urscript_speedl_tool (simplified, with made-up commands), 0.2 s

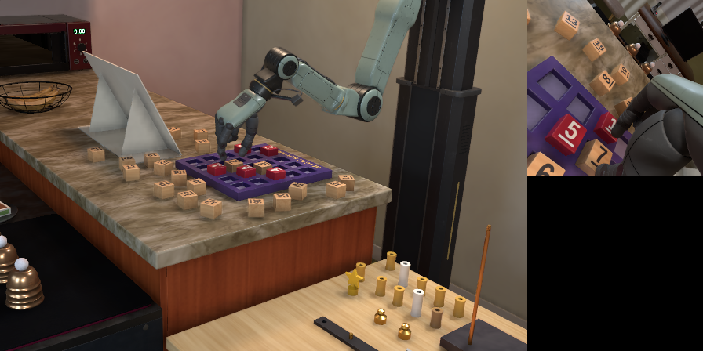R -61 514 1619, -13 97 18, -79 1 -61, 24, tips 19 27 148, 20 86 150, 8 53 80, -13 50 71. Base. Camera 585, 1 33 94, 100 -4 0

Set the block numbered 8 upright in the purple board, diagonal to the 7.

speedl(in_tool([0.048, 0.184, -0.035, 0.00, 0.32, 0.08]), a=5)
rq_move(199)
set_thumb([0.000, 0.000, 0.000])
set_index([0.000, 0.000, 0.000])
set_middle([0.000, 0.002, 0.022])
set_ring([0.000, -0.001, 0.022])
set_base([0.000, 0.000, 0.00])
